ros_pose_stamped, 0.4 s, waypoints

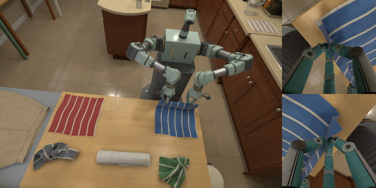R 501 -99 936, 18 0 -98, -98 0 -18, 0, tips 0 -14 145, 4 -2 147, -4 2 147. L 502 82 936, 19 0 -98, 98 1 19, 0, tips 0 12 147, 5 -3 149, -5 -2 149. Base. Camera 1107 -300 1848, -58 2 -82, -7 99 7
right_pose: {position: {x: 0.5008, y: -0.0995, z: 0.9358}, orientation: {x: -0.702, y: 0.706, z: -0.067, w: 0.064}}
right_gripper: {position: 0.0000}
right_thumb: {thumb_x: 0.0000, thumb_y: -0.0139, thumb_z: 0.1454}
right_index: {index_x: 0.0044, index_y: -0.0019, index_z: 0.1466}
right_middle: {middle_x: -0.0043, middle_y: 0.0018, middle_z: 0.1474}
left_pose: {position: {x: 0.5022, y: 0.0818, z: 0.9359}, orientation: {x: 0.701, y: 0.707, z: 0.069, w: 0.067}}
left_gripper: {position: 0.0000}
left_thumb: {thumb_x: 0.0000, thumb_y: 0.0119, thumb_z: 0.1471}
left_index: {index_x: 0.0049, index_y: -0.0028, index_z: 0.1493}
left_middle: {middle_x: -0.0052, middle_y: -0.0017, middle_z: 0.1490}
base: {forward: 0.0000, left: 0.0000, turn_left: 0.000}

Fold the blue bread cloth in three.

right_pose: {position: {x: 0.5524, y: -0.1000, z: 0.9310}, orientation: {x: -0.704, y: 0.708, z: 0.031, w: -0.031}}
right_gripper: {position: 0.0343}
right_thumb: {thumb_x: 0.0000, thumb_y: 0.0089, thumb_z: 0.1310}
right_index: {index_x: -0.0291, index_y: -0.0171, index_z: 0.1172}
right_middle: {middle_x: 0.0286, middle_y: -0.0165, middle_z: 0.1171}
left_pose: {position: {x: 0.5535, y: 0.0818, z: 0.9308}, orientation: {x: 0.705, y: 0.707, z: -0.029, w: -0.032}}
left_gripper: {position: 0.0409}
left_thumb: {thumb_x: 0.0000, thumb_y: -0.0146, thumb_z: 0.1299}
left_index: {index_x: -0.0307, index_y: 0.0180, index_z: 0.1157}
left_middle: {middle_x: 0.0304, middle_y: 0.0178, middle_z: 0.1154}
base: {forward: 0.0000, left: -0.0001, turn_left: 0.000}
